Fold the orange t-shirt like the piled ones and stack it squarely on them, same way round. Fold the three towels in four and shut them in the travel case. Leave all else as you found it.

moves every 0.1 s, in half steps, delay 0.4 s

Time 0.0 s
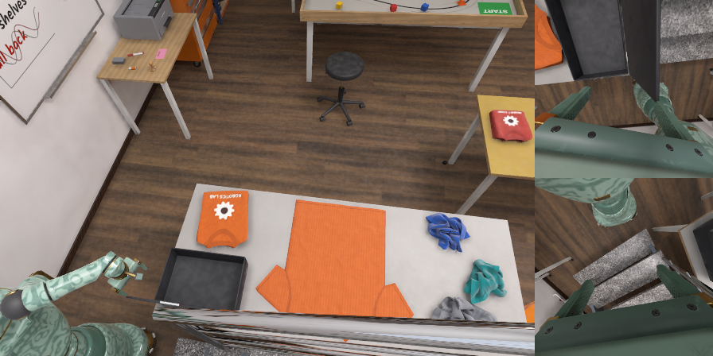C558 R277836259499600501549500587110e234786201 L336840345500600500450500414110e276769309

hold
L493490517508502503500
L485476540520504506500
L478468558529506507500
R497498501 L475466563532508510500
L475464563532508510500e495502489
L476462564532506510500e494502491
L476462564533506508500
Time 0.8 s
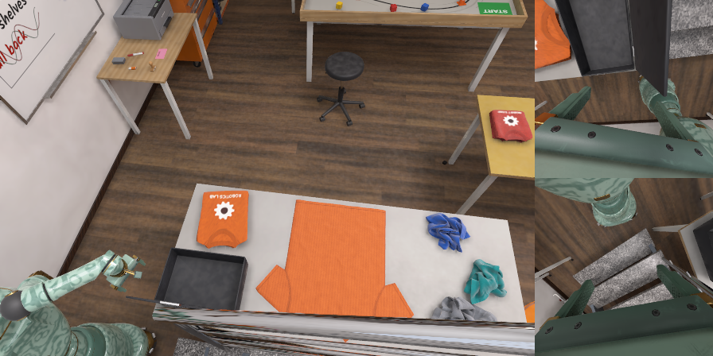C558 R277837259499600501549500587110e234786201 L334837350497600509448506415110e276769308

L476462564533508508500
L476462561532508510500
L476462561532506510500
L478462562532506510500e501506488
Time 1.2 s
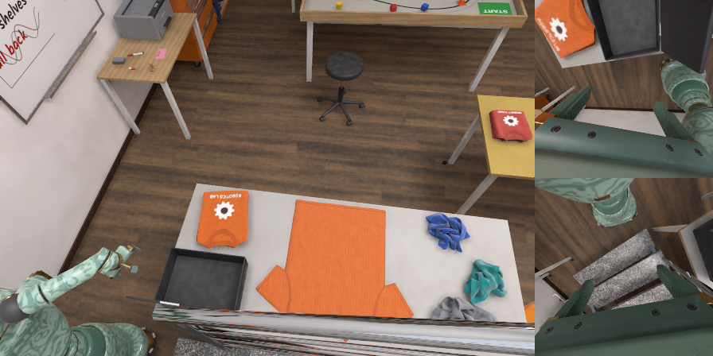C558 R277836259499600501549500587110e234786201 L329829364492594532443522421110e275770306

L479462560532506510500
L477460559530506508500
L477460559530508508500
L484470545524506507500
